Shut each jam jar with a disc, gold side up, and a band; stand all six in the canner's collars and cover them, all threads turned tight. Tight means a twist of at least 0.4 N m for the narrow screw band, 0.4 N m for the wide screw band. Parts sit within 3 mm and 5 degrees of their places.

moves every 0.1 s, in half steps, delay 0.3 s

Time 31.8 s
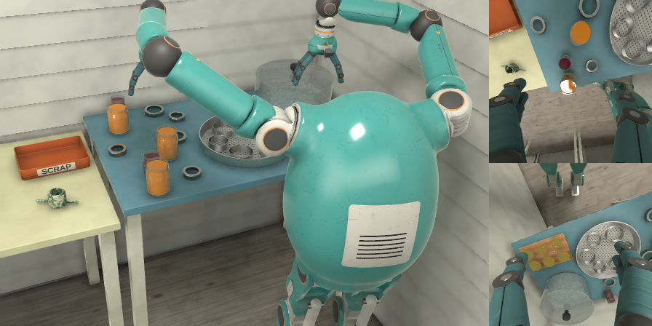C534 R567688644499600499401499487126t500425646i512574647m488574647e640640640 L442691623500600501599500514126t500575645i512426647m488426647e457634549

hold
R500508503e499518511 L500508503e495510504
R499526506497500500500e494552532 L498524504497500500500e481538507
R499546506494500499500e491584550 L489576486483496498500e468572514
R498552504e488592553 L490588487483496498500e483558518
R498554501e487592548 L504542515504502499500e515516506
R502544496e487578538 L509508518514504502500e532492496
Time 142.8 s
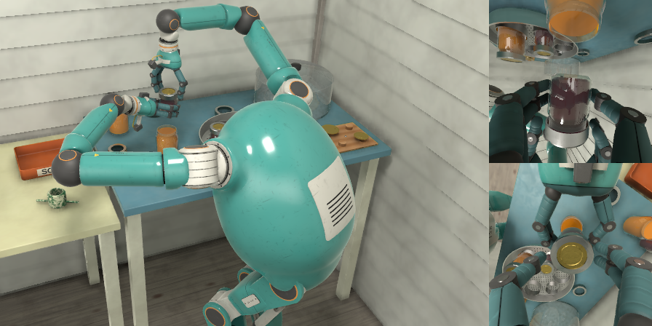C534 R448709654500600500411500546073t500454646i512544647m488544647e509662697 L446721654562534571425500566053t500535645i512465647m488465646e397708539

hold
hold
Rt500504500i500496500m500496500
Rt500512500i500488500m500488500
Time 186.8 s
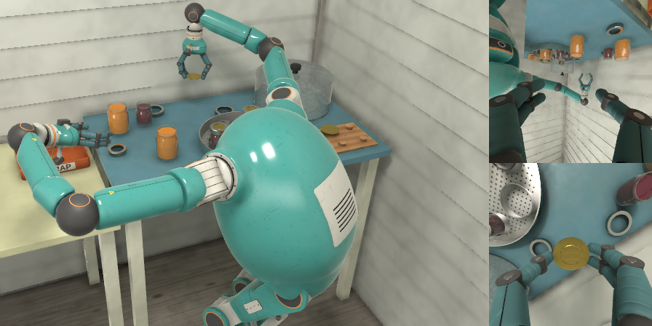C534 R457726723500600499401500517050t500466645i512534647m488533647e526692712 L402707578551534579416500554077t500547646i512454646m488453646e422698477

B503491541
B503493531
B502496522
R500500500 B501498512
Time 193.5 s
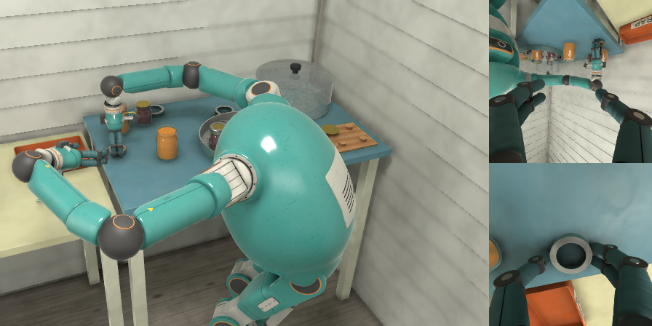C534 R402766655500600500521500402057t500463645i512537647m488537647e465711694 L404707559535535587407500537077t500547646i512454646m488453646e443698464

Ri500488498
hold
R500490500
R500472500
R501450504
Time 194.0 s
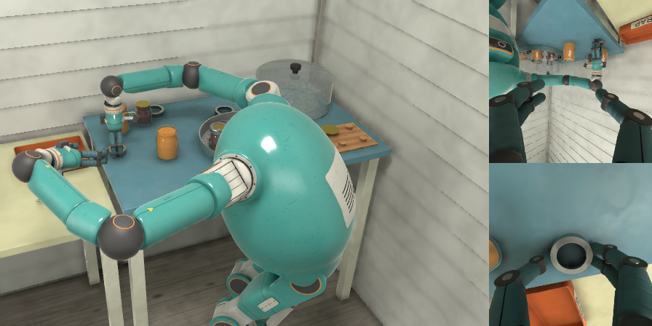C534 R402766655500600500521500402055t500464645i512537647m488536646e465711694 L404707559535535587407500537077t500547646i512454646m488453646e443698464

R502428509500496500500
R508408524500492500500
R515398546500492500500e520446520
R522408574500492500500e534450531
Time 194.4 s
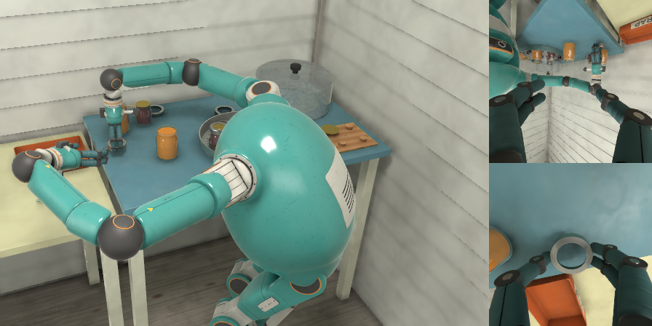C534 R402755656500600500522500402055t500464645i512537647m488536646e465706694 L404707559535535587407500537077t500547646i512454646m488453646e443698464

R527432598500492497500e548452539
R532458614500492497500e560460545
R533478621500492500500e563478545
R531492612500490500500e558492539
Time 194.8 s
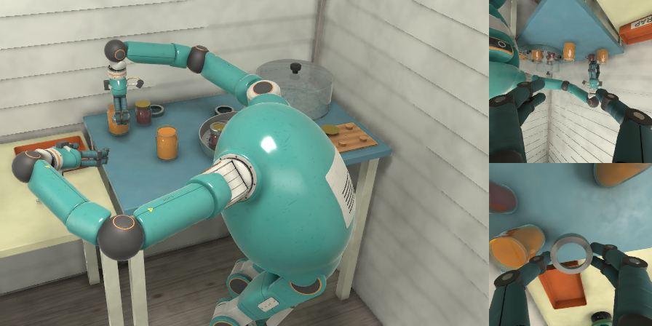C534 R407736671500600500528500404055t500464645i512537647m488536646e473695700 L404707559534534587407500537077t500547646i512454646m488453646e443698464

R526502596500490500500
R519506571500492500500
R512512549
R508512527502498499500
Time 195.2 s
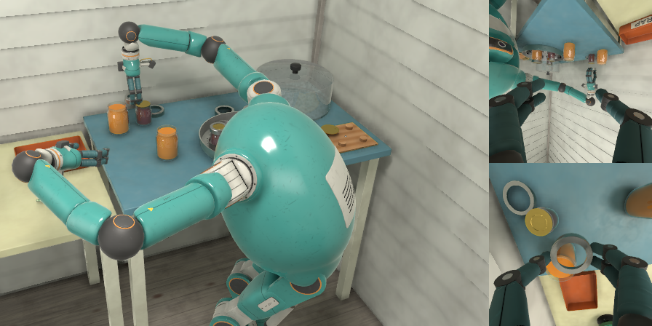C534 R414733695500600499535500406055t500464645i512537647m488536646e485693709 L404707559534535587407500537077t500547646i512454646m488453646e443698464

R502506509
hold
hold
hold
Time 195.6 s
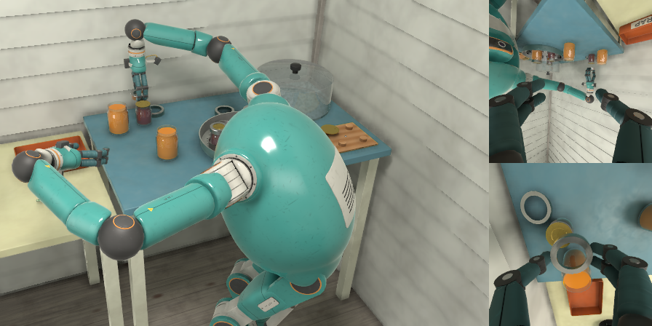C534 R416735702500600500537500407055t500464645i512537647m488536646e488693710 L404707559535535587407500537077t500547646i512454646m488453646e443698464

R503512513
R505526526
R504540532
R504546528
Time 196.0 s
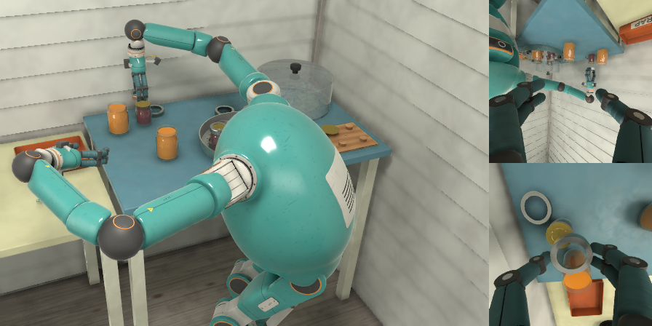C534 R416736703500600500537500407055t500464645i512537647m488536646e488694711 L404707559535535587407500537077t500547646i512454646m488453646e443698464

R502542516
R501530504
R500520500
R500514500
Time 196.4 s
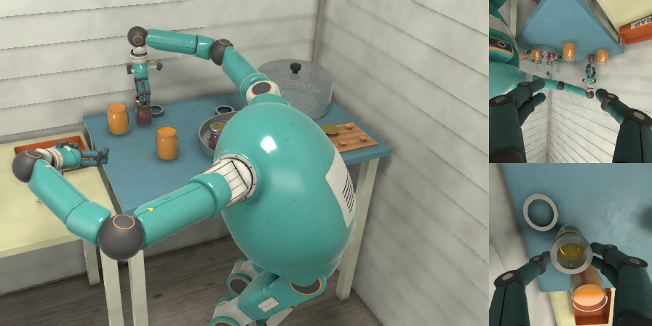C534 R417745709501600500537500407055t500464645i512537647m488536646e490697712 L404707559535535587407500537077t500547646i512454646m488453646e443698464

R498508501
hold
hold
hold
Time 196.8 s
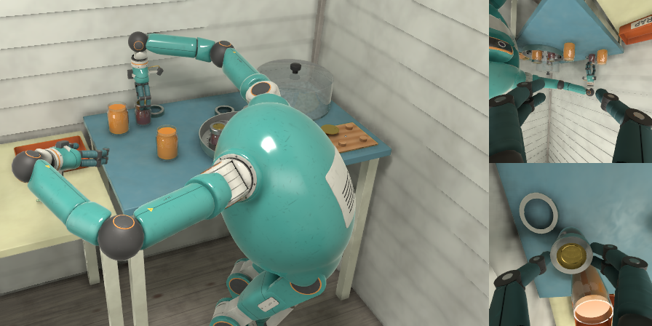C534 R417748709500600500537500407055t500464645i512537646m488536646e491699713 L404707559534535587407500537077t500547646i512454646m488453646e443698464

R500508500500508500500t500523494i500481496m500482497
R500512500500516500500t500534488i500472493m500473494
R500514500500528500500t500536487i500471492m500472493
R500516500500542500500i500470492m500472493e501500502
R500516500499568498500e503498500
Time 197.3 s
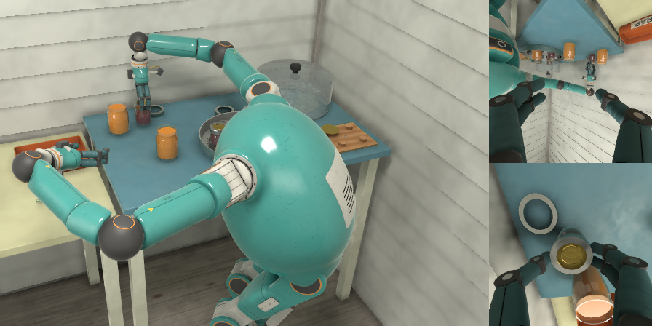C534 R417748709500600500532500405054t500465645i512536646m488536646e491699713 L404707559534535587407500537077t500547646i512454646m488453646e443698464

R501516502499592498500
R501516502499600498500
R501516502499602498500
R501516502499604498500e501502502
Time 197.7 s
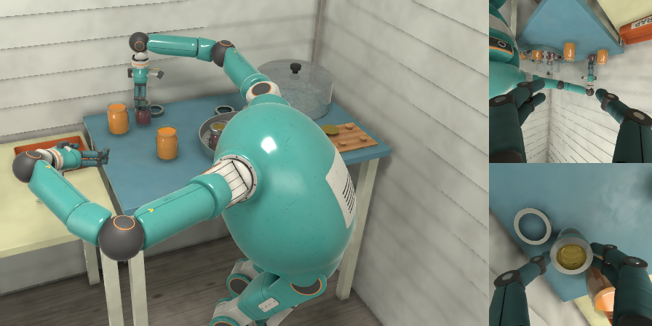C534 R417748709499600500484500401054t500465645i512536646m488536646e491698713 L404707558534534587407500537077t500547646i512454646m488453646e443698464

R501516502499604498500e501500502
R500516500499604498500
R500516500499604498500
R500516500499604498500
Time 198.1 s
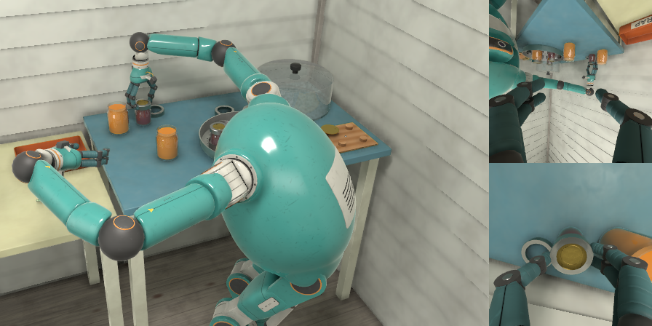C534 R418749709499600500420499441053t500465645i512536646m488536646e492698713 L404707558535534587407500537077t500547646i512454646m488453646e443699464

R500516500499604498500e503498500
R500516500500604500500e503494500
R500516500500604500500
R500516500499604498500
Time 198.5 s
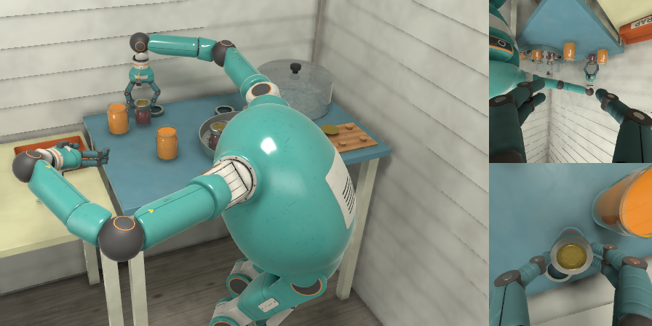C534 R418749709500600500401500514054t500465645i512536646m488536646e492698713 L404707558535534587407500537077t500547646i512454646m488453646e443699464

R500516500499602498500
R500516500499600498500
R500516500499594498500
R500516500500576500500e501500502
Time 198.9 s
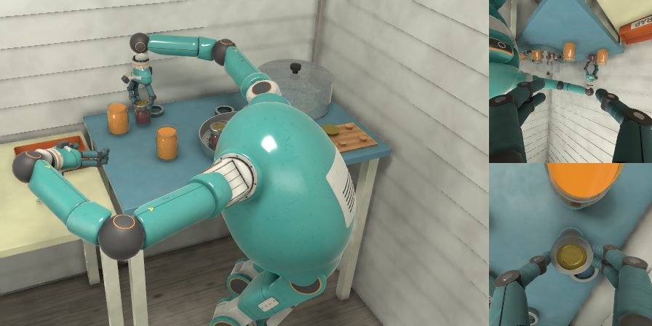C534 R418749708499600500439500579053t500465645i512536646m488536646e492697713 L404707558534534587407500537077t500547646i512454646m488453646e443698464

R500516500500556500500e504498502
R501516502499532498500
R501516502
hold
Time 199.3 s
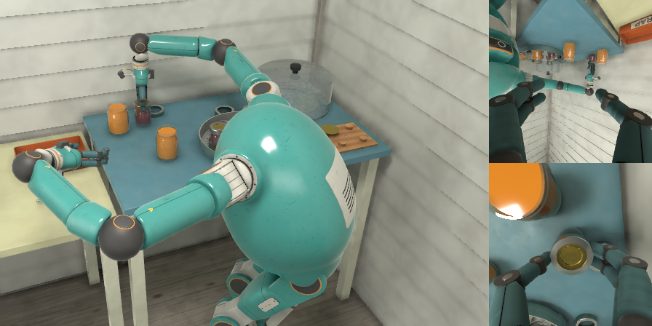C534 R418749708499600500491499600053t500465645i512536646m488536646e492697713 L404707558535534587407500537077t500547646i512454646m488453646e443699464

hold
R501498502
R502480499500494497500
R502460486500468500500
R504446469500438500500
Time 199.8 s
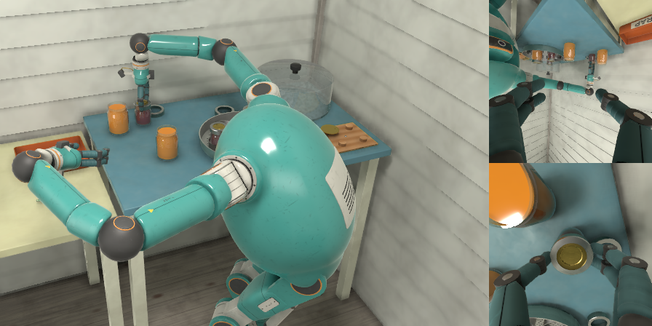C534 R418749708499600500496500600054t500465645i512536646m488536646e492697713 L404707558534535587407500537077t500547646i512454646m488453646e443699464

R507450457500416500500
R505458448500404500500e495480494
R506466445500400500500
R506468442500398500500
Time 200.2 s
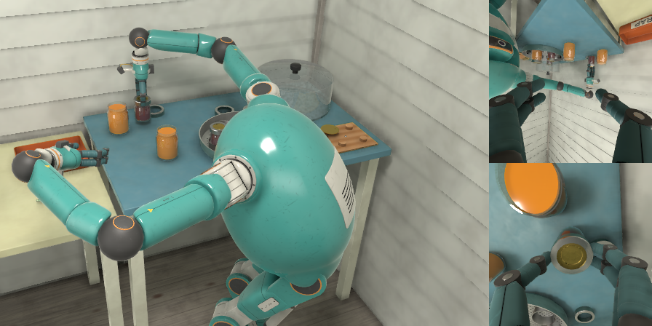C534 R418740704500600500464500593054t500465645i512536646m488536646e491694712 L404707559535535587407500537077t500547646i512454646m488453646e443699464

R506474442502398499500
R506472440502398499500
R506476440500398500500
R506476440500398500500e483490488
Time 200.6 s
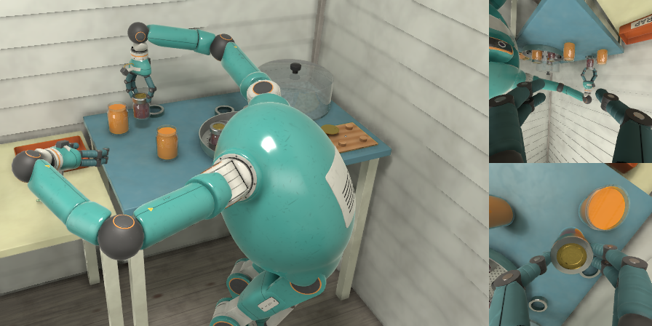C534 R419733691500600500409500542054t500465645i512536646m488536646e489691711 L404707559535535587407500537077t500547646i512454646m488453646e443698464

R506476440500398497500e482476483
R506476440500400497500e482478483
R508480438500400500500e478482482
R506480440500398500500e484476482
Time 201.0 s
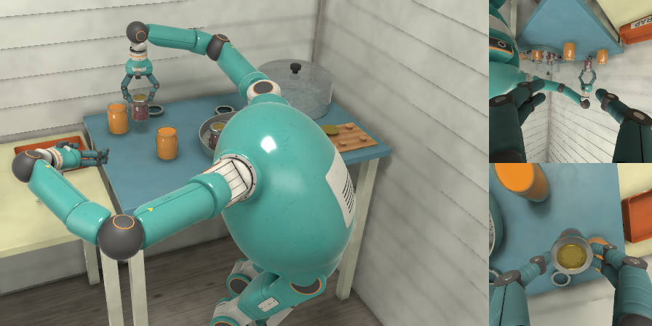C534 R421727678500600500406500466054t500465645i512536646m488536646e485689708 L404707559534535587407500537077t500547646i512454646m488453646e443698464

R506476440500398500500e483476481
R506476440499398498500e480474477
R506478440499398498500e476482476
R505478438500398500500e480474475 L500502503
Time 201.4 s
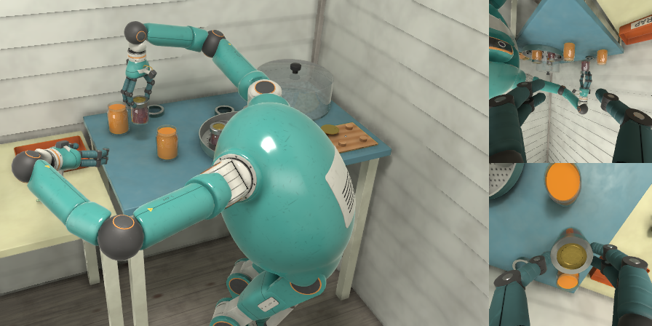C534 R422723664500600500456500410054t500465645i512536646m488536646e481684704 L404707559535535587407500537077t500547646i512454646m488453646e443698464

R507480437500398500500e477474470 L505504516
R506476440500400500500e478472469 L513506536
R508478441500398500500e474480467 L521516560
R506476440500398500500e474484467 L527518580
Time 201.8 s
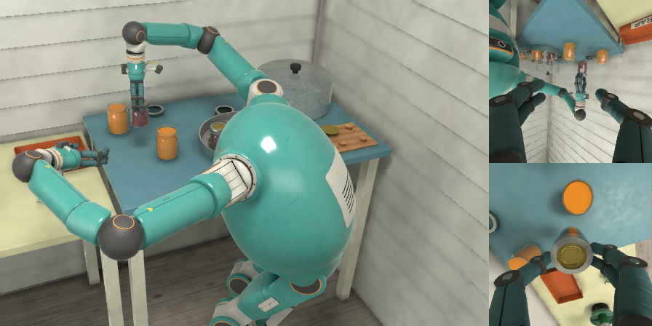C534 R423718651500600500532500405054t500465645i512536646m488536646e476679698 L404707559534534587407500537077t500547646i512454646m488453646e443699464

R506478440500398500500e479478466 L533524601
R506478440500398500500e478476462 L537526613
R506478440500400500500e479476460 L539526619
R506480442500404500500e479480460 L540528621
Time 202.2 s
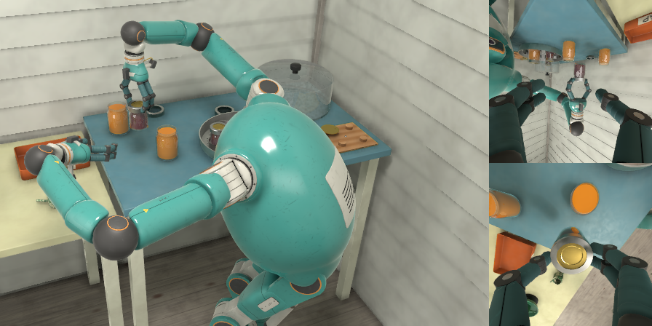C534 R424713637500600500589500455054t500465645i512536646m488536646e470674690 L409711574535535587407500537077t500547646i512454646m488453646e436703469

R505482454500428500500e481488466 L538528615
R505486464500456500500e485494474 L534524606
R503492480500480500500e492498486 L528518585
R501498494500494500500e499496496 L521514563
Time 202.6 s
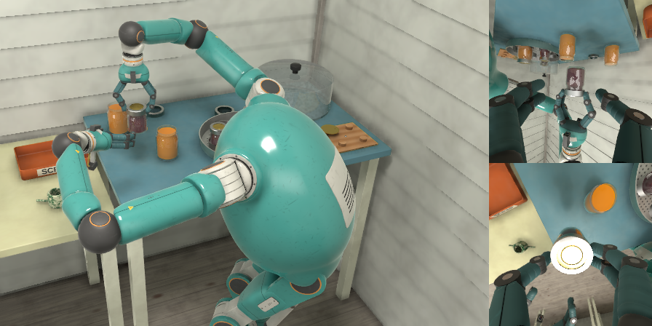C534 R425709624500600500597500526054t500465645i512536646m488536646e466670682 L418717601535534587407500537077t500547646i512454646m488453646e425709483

L512510541
L507506525
L504504512500498500500
R500498500
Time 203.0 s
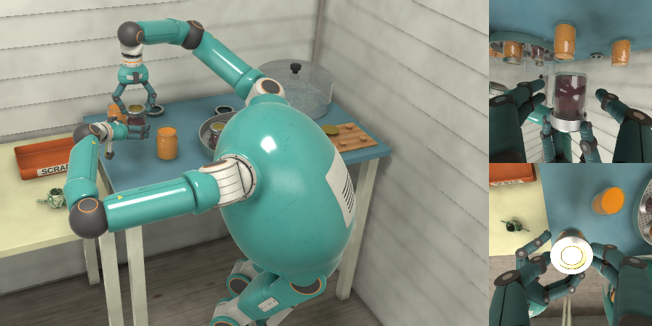C534 R426707620500600500592500539054t500465645i512536646m488536646e465669680 L424720618535534587407500537077t500547646i512454646m488453646e419710495

hold
hold
L500500500t500496500i500505500m500505500
L501502502t500488500i500512500m500513500
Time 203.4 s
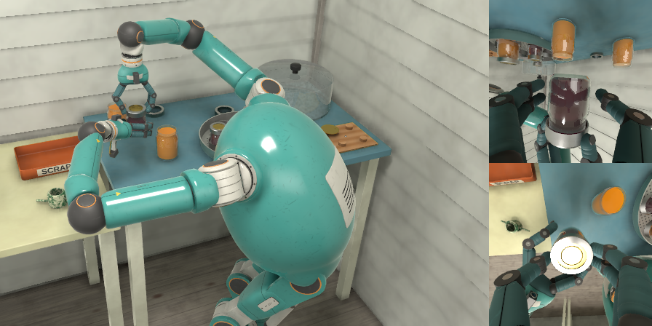C534 R426707620500600500592500539054t500465645i512536646m488536646e465669680 L424721620534534587407500536077t500547646i512454646m488453646e418710496

Li500512500
Lt500489500i500512500m500512500
Lt500500499i500501500m500501500
Lt500488498i500509499m500509499
Lt500474493i500519496m500519496
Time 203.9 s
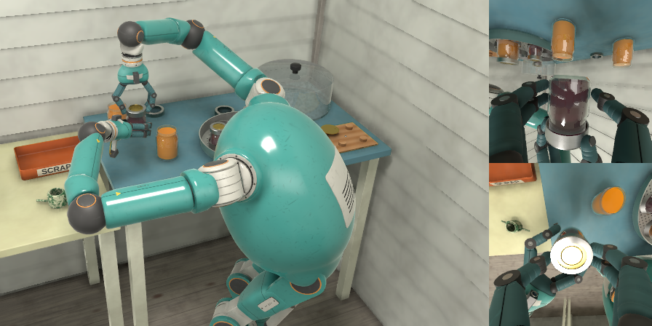C534 R426707620500600500592500539054t500465645i512536646m488536646e465669680 L425721620534534587407500536057t500538646i512463646m488463646e418710496

Lt500465488i500527493m500527493
Lm500527493
Lt500464487i500530492m500530492
Lt500465487 B500500499
B499502493
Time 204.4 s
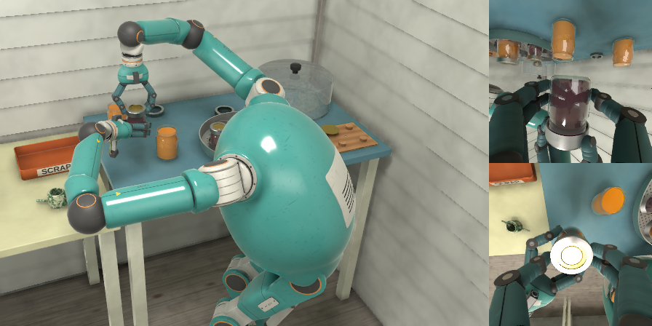C534 R426707620500600500592500539054t500465645i512536646m488536646e465669680 L425721620534534587407500536053t500535645i512464646m488465646e418710496

B496506483
B493511470
B491516458
L500498497 B490520448
B488522440
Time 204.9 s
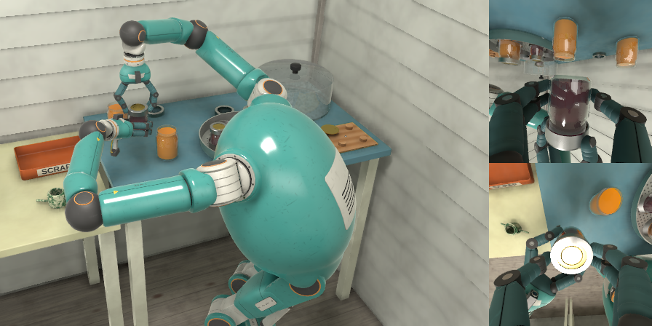C534 R429707623500600500594500534054t500465645i512536646m488536646e471669681 L428721623539534586409500541053t500535645i512464646m488465646e415710499

B487524433
B486527428
B486528425
B486528425
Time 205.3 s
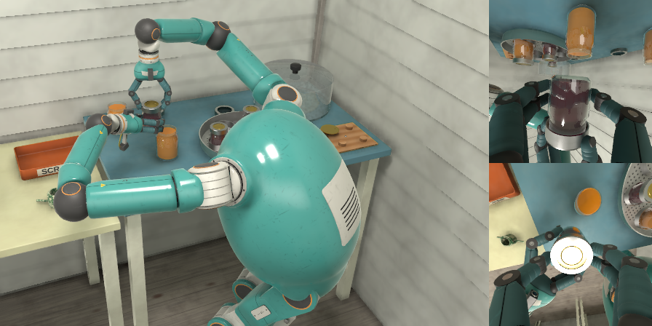C534 R440707630500600500599500517054t500465645i512536646m488536646e492669679 L439721630553534577418500557053t500535645i512464646m488465646e405710510

B486527426
B487526429
B488524435
B489521443
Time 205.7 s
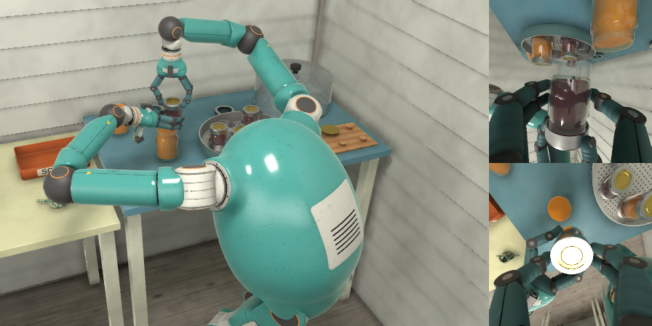C534 R457707635500600500600500494054t500465645i512536646m488536646e519669671 L456721636570534563433500574053t500535645i512464646m488465646e395710527

B490517452
B492514462
B495510474
B497505487
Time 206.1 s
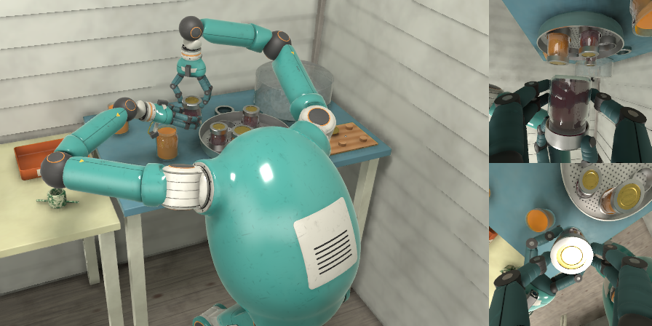C534 R470707637500600500597500476054t500465645i512536646m488536646e538669662 L469721638580534549447500585053t500535645i512464646m488465646e390710542

hold
hold
hold
hold
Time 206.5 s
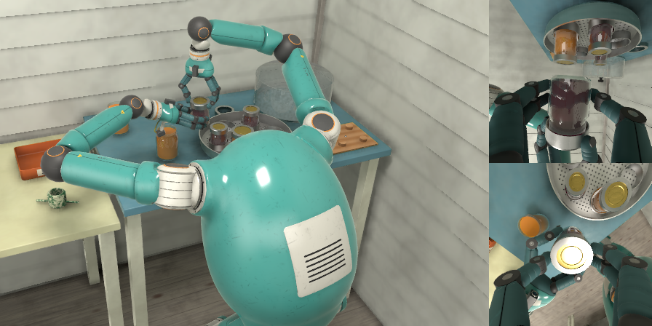C534 R474707637500600500596500471054t500465645i512536646m488536646e542669658 L473721638582534545452500588053t500535645i512464646m488465646e389710546

hold
R500498500500524500500 L500500500
R501500502500550500500
R501500502500576500500e508484494
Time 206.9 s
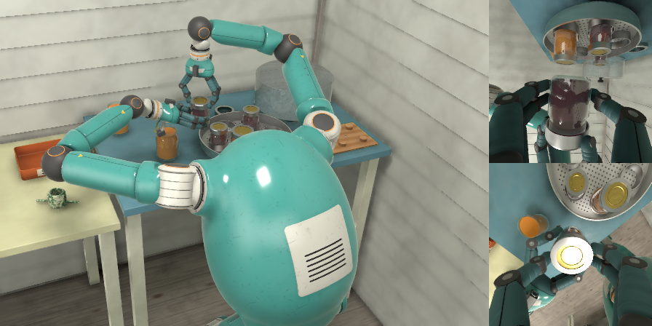C534 R474707637500600500596500471054t500465645i512536646m488536646e542669658 L473721638582534545452500587053t500535645i512464646m488465646e389710546

R501500502500596500500
R500498500500604500500
R501498502500606500500e511478491
R501500502500606500500
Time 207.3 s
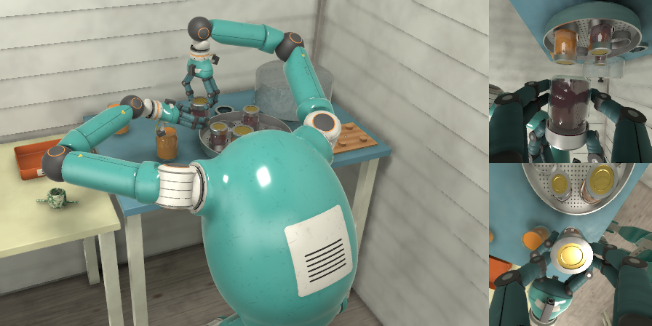C534 R474707637500600500567500426054t500465645i512536646m488536646e544666657 L473721638582534545452500587053t500535645i512464646m488465646e389710546

R503500500500606500500e513478490
R503500500498606501500
R503498500500606503500e511478489
R502500499500606500500
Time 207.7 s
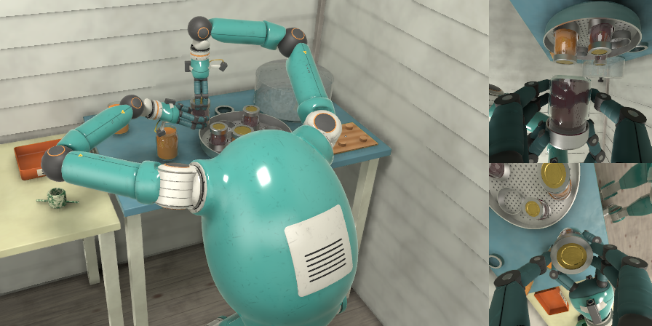C534 R474707638501600500494500400054t500465645i512536646m488536646e545662655 L473721638582534545452501587053t500535645i512464646m488465646e389710546

R502500499500604500500e507478487
R502500499500604500500
R502500499500606500500e509476485
R502500499498606501500
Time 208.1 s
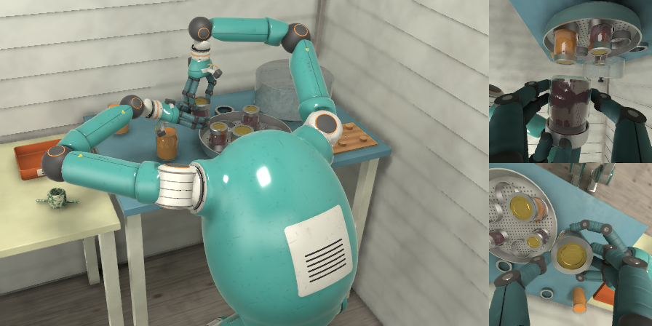C534 R475708638500600500424500435054t500465645i512536646m488536646e547657652 L473721638582534545452500587053t500535645i512464646m488465646e389710546

R502500499501606502500e505494496
R502500499500606500500
R502500499500604500500e501502502
R502498499500588500500
